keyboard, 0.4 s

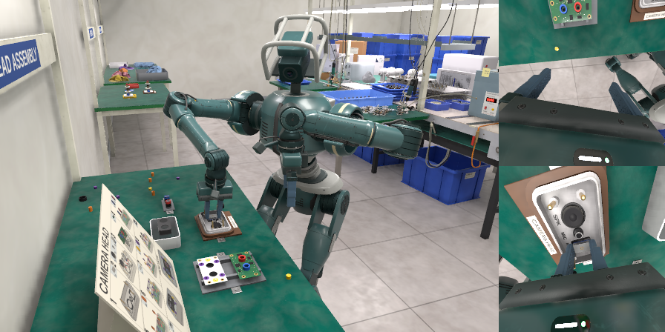R -124 603 1118, -11 99 13, -95 -6 -30, 28. L 106 429 918, 1 100 -2, 1 1 100, 110. Base. Camera 1434, 0 36 93, 100 0 0

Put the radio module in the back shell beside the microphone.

R> a2 f3 w2 k6 l7 x3
